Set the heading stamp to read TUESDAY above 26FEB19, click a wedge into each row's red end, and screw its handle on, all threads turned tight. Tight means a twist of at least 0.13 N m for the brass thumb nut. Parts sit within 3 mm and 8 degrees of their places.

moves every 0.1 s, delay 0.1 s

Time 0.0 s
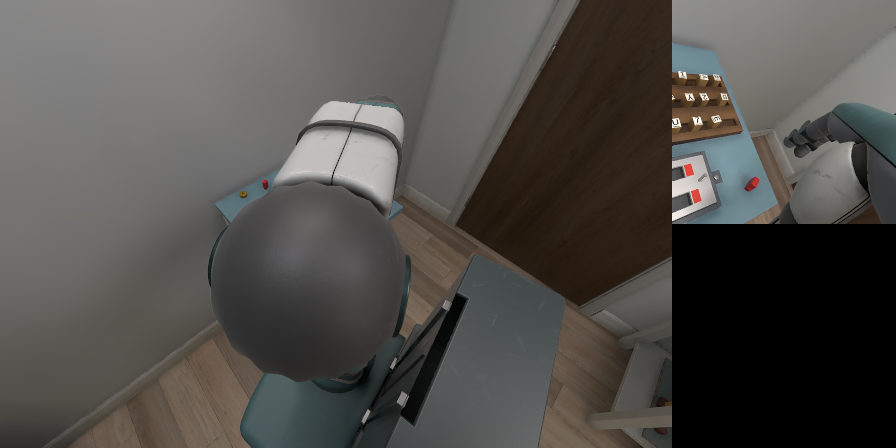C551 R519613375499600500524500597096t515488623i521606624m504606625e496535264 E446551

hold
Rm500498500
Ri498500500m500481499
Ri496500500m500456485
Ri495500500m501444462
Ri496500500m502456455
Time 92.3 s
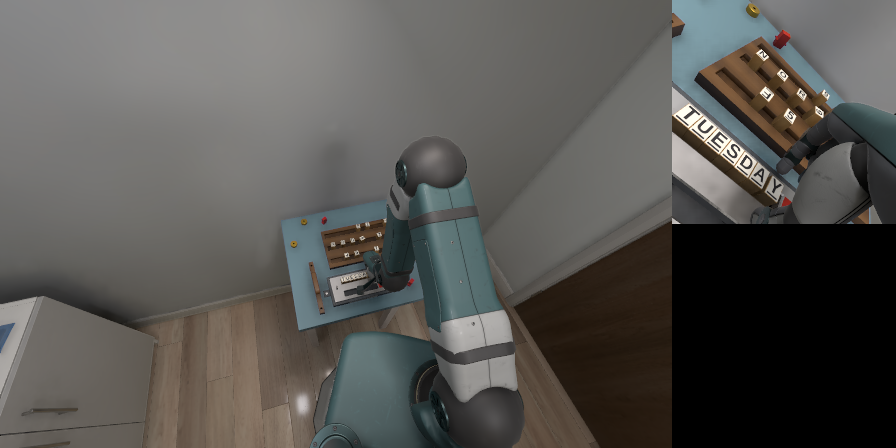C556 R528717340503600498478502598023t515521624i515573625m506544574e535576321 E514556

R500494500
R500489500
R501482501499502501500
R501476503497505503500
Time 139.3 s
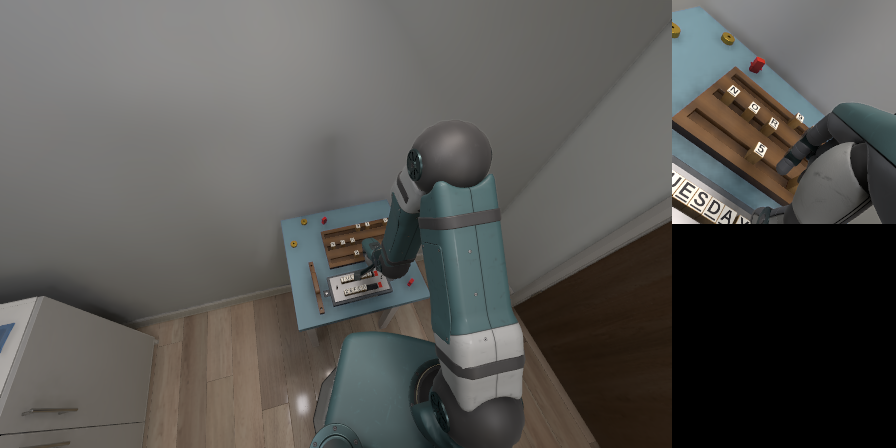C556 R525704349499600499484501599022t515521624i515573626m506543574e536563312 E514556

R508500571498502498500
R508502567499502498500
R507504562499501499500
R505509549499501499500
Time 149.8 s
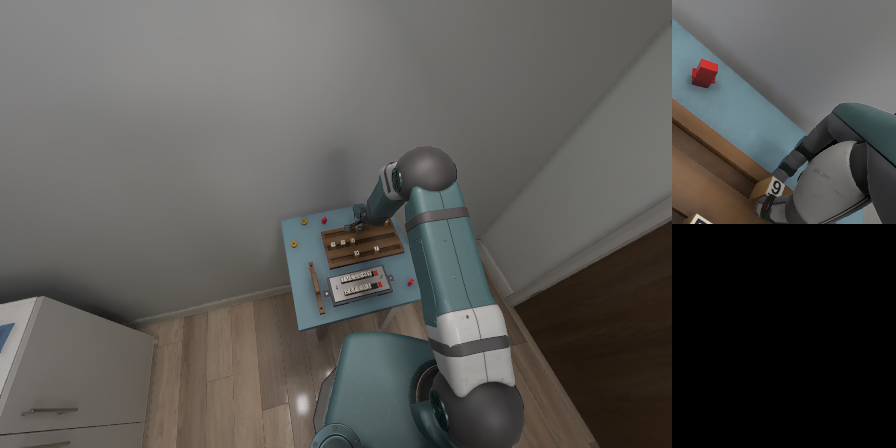C556 R521715388501600495483505598006t515530625i516559626m506544574e535583324 E514556

R502474491t501518494i502482493m500500497
R503477482500499499500m500500497
R506485466m500500497
R508493452500498499500m500500497
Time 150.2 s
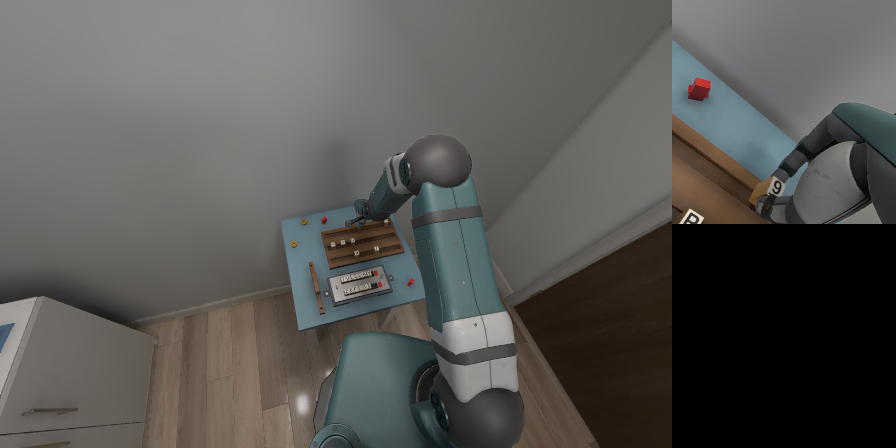C556 R522705385502600495482505598005t515531624i516558625m506544570e536573319 E514556

R510498440500498499500
R512500433500498499500t502518494m500500497
R513501431500498498500
R512501432500498498500m500500497
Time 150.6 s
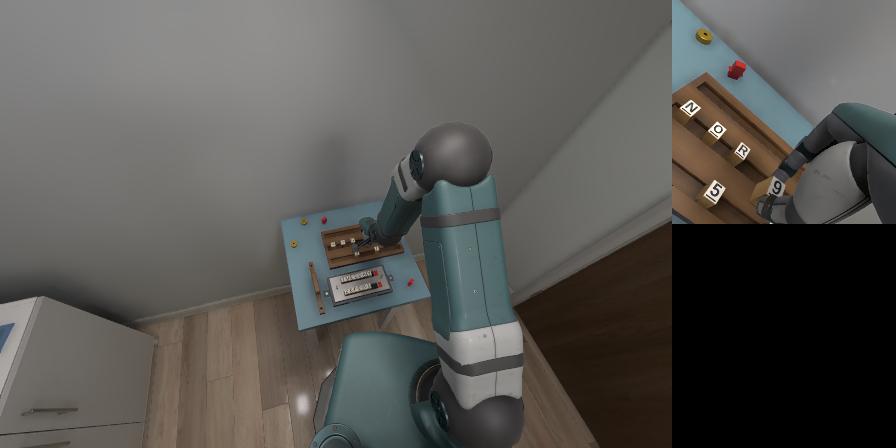C556 R526703360503600496480504598005t515531624i516558626m506544567e537564313 E514556

R510502440500498499500
R508504450500498499500
R506509466m500501498
R504514480
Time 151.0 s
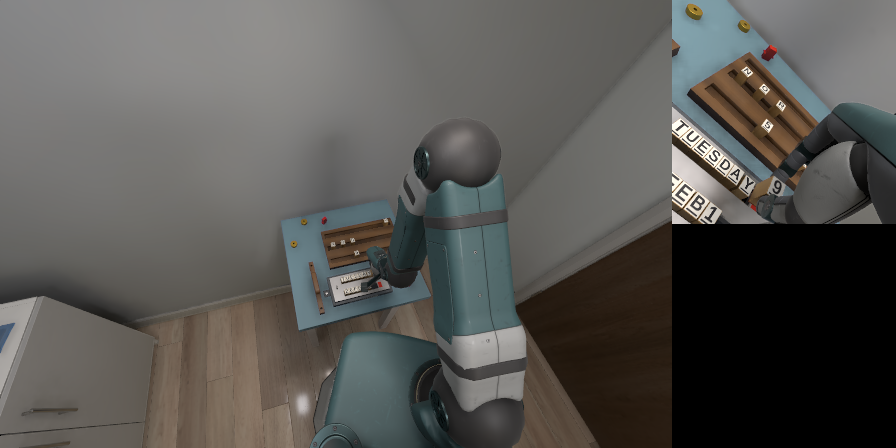C556 R530704335505600498477503597005t515531624i516558626m506544564e537562312 E514556

R502516491
R501516498
R500511501
R500506500
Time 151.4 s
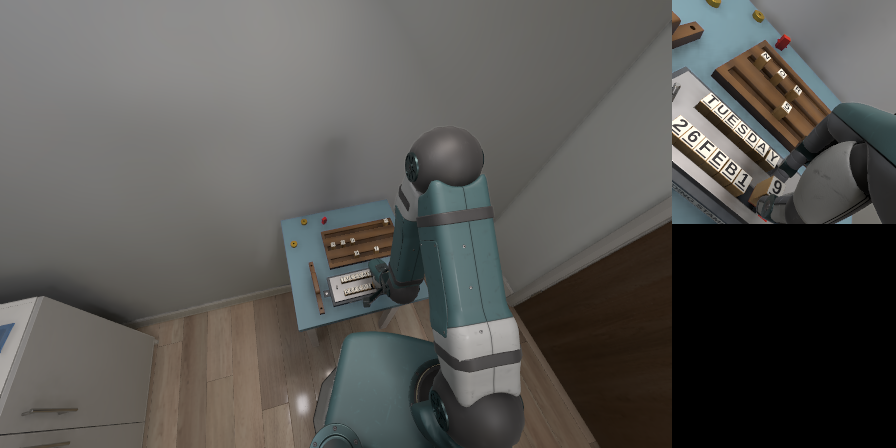C556 R531710330506600497477504597006t515531624i516558626m506545563e537569317 E514556

hold
hold
hold
R500500501500501501500t502516495i503483494
R500501501501503502500
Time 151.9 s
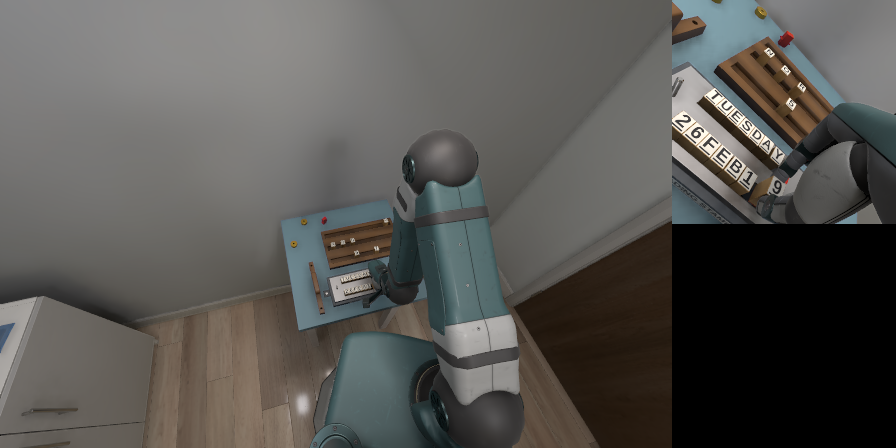C556 R531712329506600497477504597006t515531624i516558626m506545563e536571318 E514556

R501502500501505503500t502515496i503484495
R501503500501505504500
R500506501t502514496
R500510500500501501500
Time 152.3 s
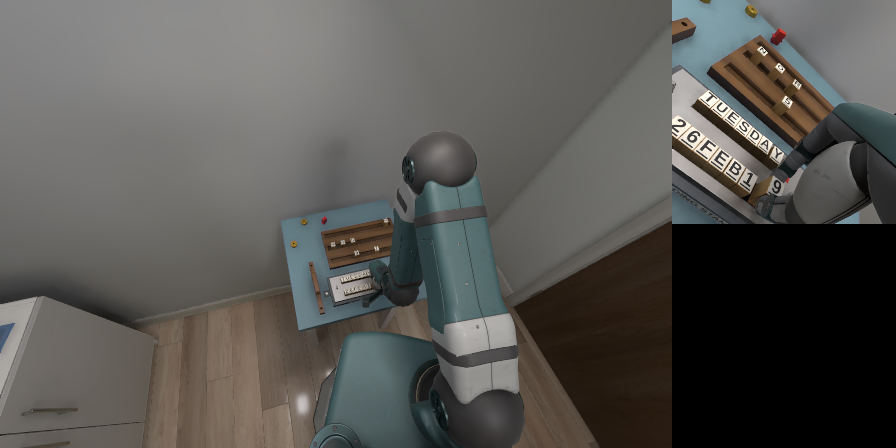C556 R531713330502600498482502598006t516531624i516558626m506545563e537573319 E514556

R499510499
R498508499500499500500i502485494
R497504499
R497501499500499500500
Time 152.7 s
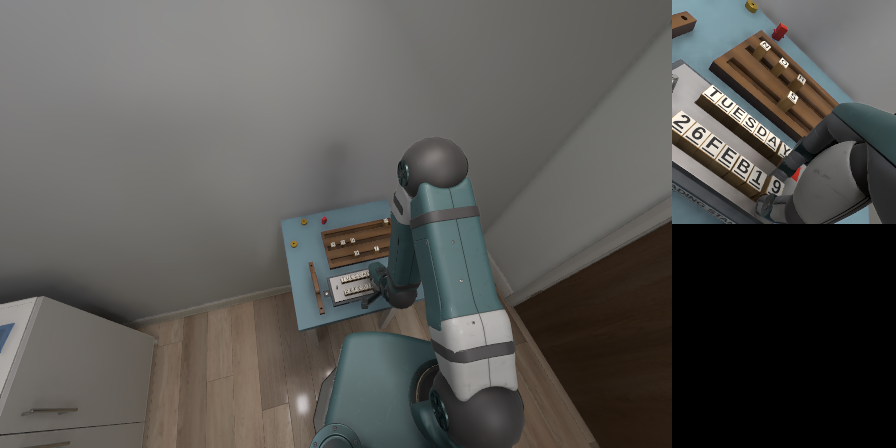C556 R531716330501600498483502598006t516531624i517558626m506545563e536577321 E514556

R498500499
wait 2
Rt501507498i501492497
Rt500499500i500499500
Rt500498500i500502500
Rt500496500i500504500
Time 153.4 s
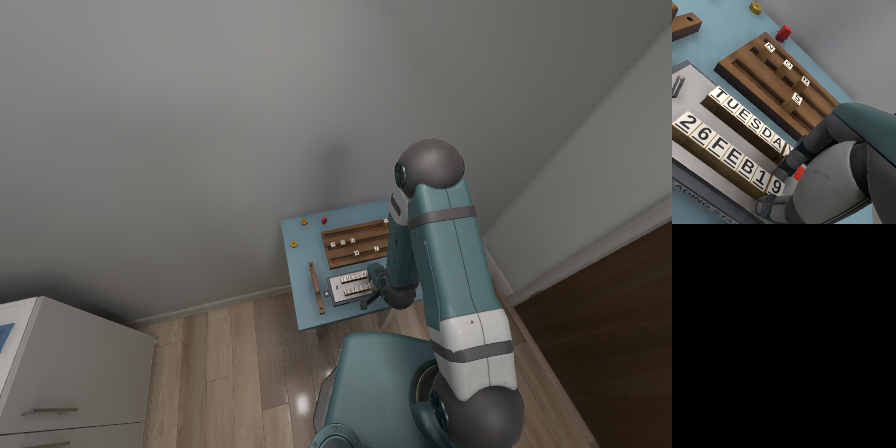C556 R530717330501600498482502598007t516530624i517559626m506545563e535577321 E514556

Rt500491500i500512499m500500502
Ri499512499m500501504
Rt500497500i499507499m500499505
Ri499501500m500500506
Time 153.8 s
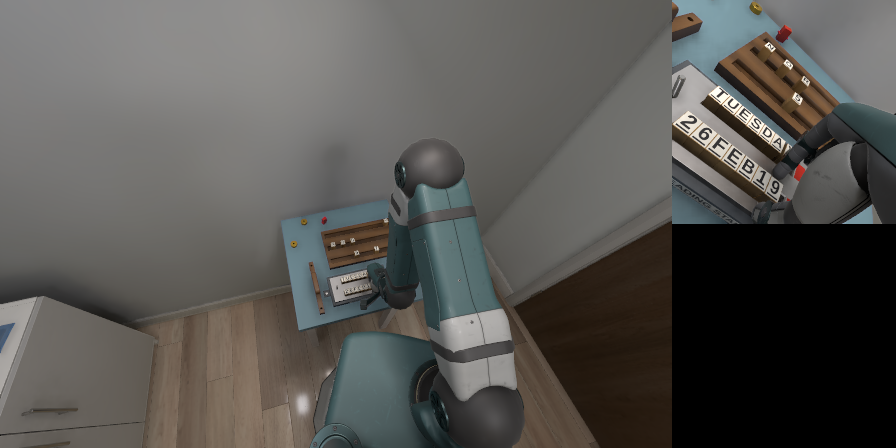C556 R530717330501600498482502598019t516523624i516569626m506545564e535577322 E514556

Rm500500505
Rt499501500m500500505
R500499500m500499504
R500498500m500499503
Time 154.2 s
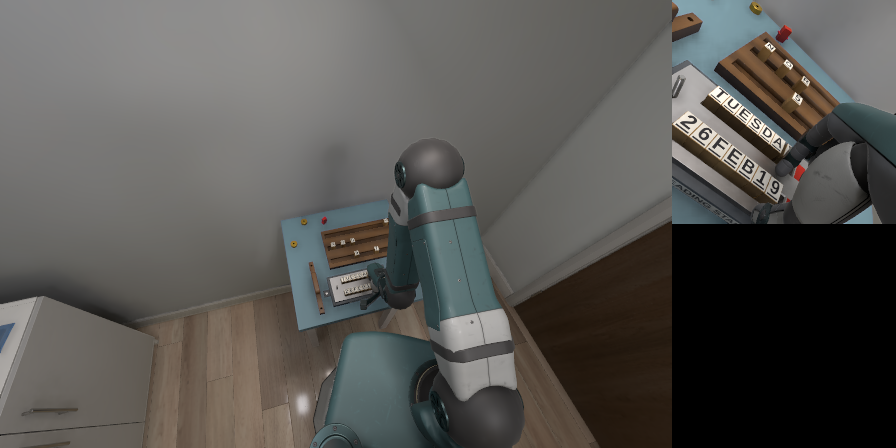C556 R530717330501600498482502598019t516523624i515570626m506545571e535577322 E514556

R500494500
R500489500
R498482502500499500500
R495476507500498499500
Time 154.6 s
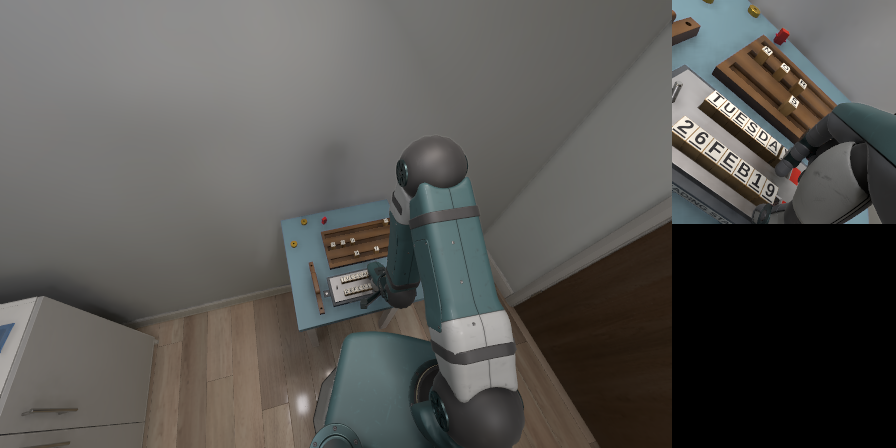C556 R530714330501600498482502598018t515524624i515570626m506544574e535575320 E514556

R489476517500495498500
R482481529499491497500
R474488542499488495500
R467494552499486494500
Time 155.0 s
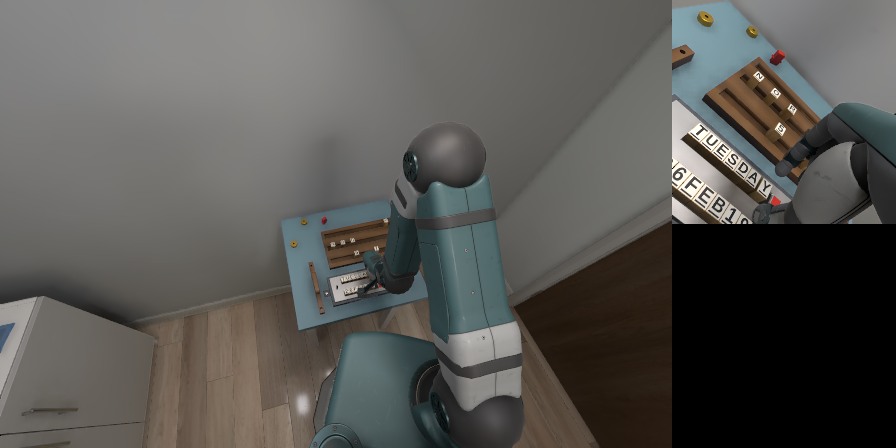C556 R525705337504600498475503597018t515524624i515570626m506544574e534563312 E514556

R463498558499485494500
R461500559499485494500
R461500559500486494500
R461500559500486494500
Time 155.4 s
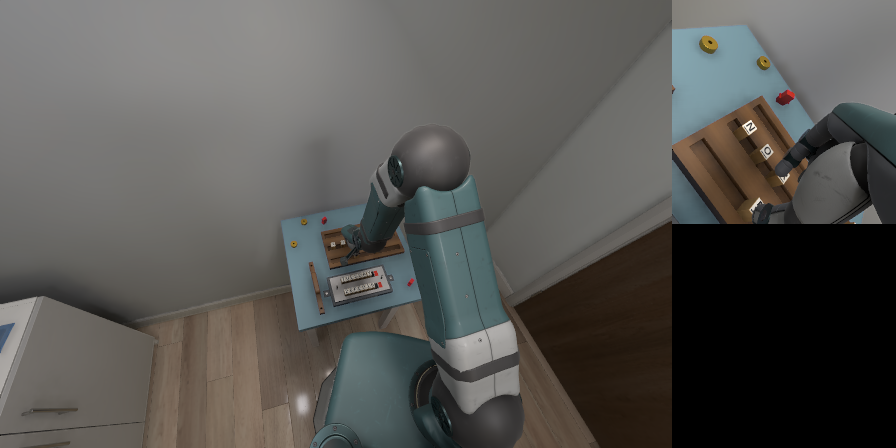C556 R511704360514599498455508589018t515524624i515570626m506544574e528565312 E514556

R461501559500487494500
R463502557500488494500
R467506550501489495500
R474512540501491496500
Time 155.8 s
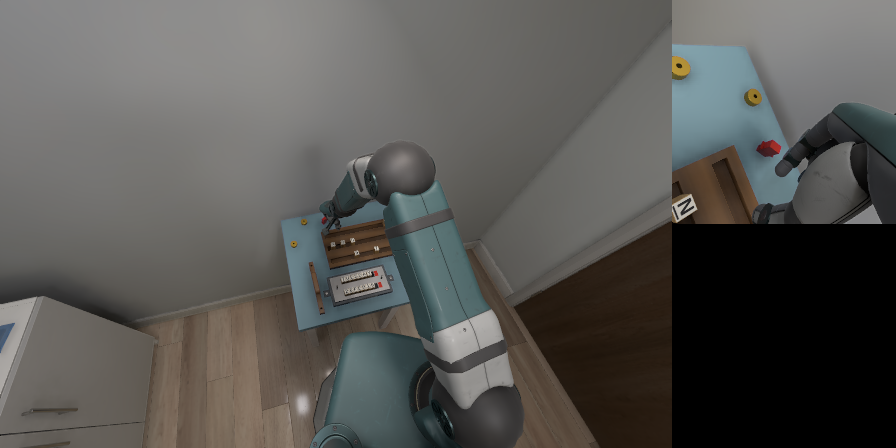C556 R495704386523597500440514579018t515524624i515570626m506544574e522576317 E514556

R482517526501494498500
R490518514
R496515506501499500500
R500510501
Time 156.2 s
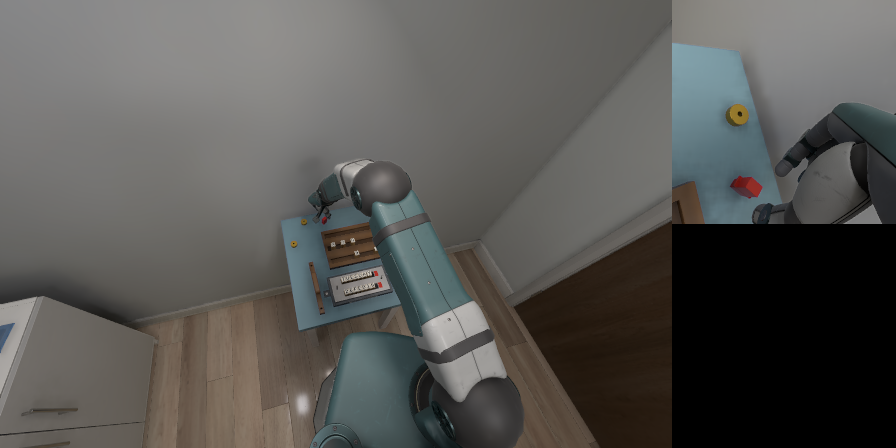C556 R487710398527596503433517573018t515524624i515570626m506544574e518590322 E514556

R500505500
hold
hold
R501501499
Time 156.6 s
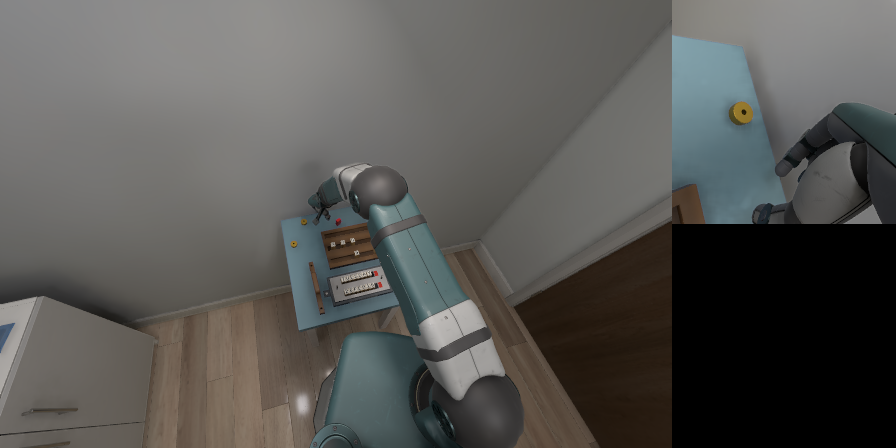C556 R487713399527596504433516572018t515524624i515570626m506544574e518592323 E514556

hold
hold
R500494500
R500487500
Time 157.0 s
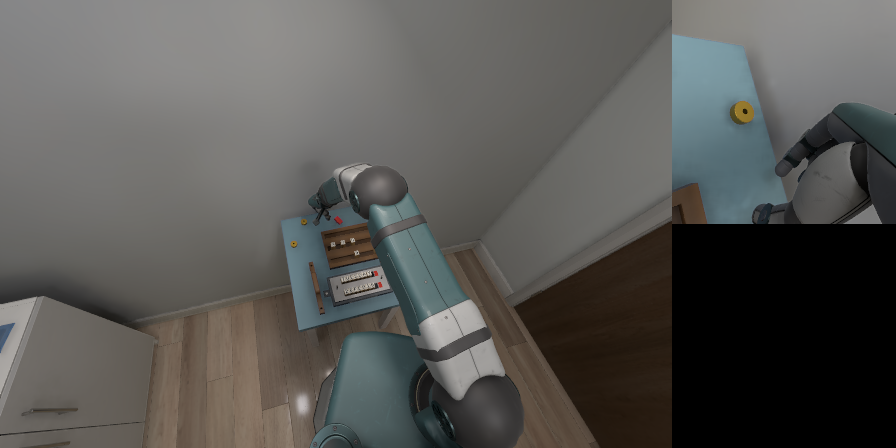C556 R487713399527596504433516572018t515524624i515570626m506544574e518592323 E514556

R500477500
R500470500
R500466500
R500467500
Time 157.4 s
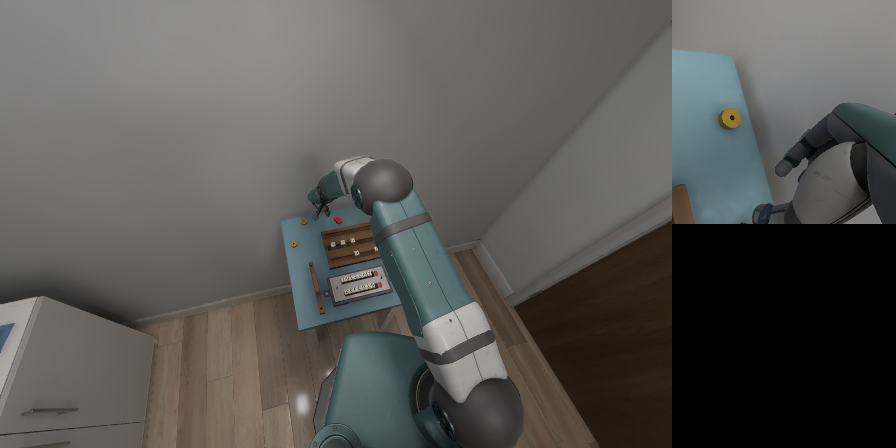C556 R487705398527596504433516572018t515524624i515570626m506544574e519586321 E514556

R501475500
R500484500
R500493500
hold
